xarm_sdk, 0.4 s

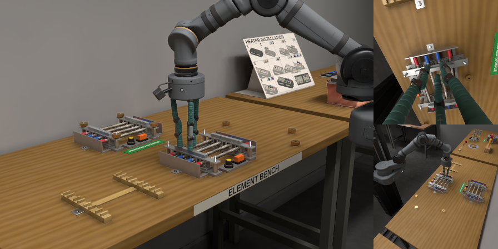R 531 362 70, 0 -2 -100, 87 49 -1, 31. Base. Camera -287 1232 487, 66 -70 -29, -73 -68 -1
arm.set_servo_cartesian([530.8, 361.8, 70.1, -179.5, 1.1, 119.4])
arm.set_gripper_position(204)
base.move(0.0, 0.0, 0.0)

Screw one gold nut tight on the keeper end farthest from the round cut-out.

arm.set_servo_cartesian([592.8, 311.1, 89.0, -179.4, 0.0, 154.6])
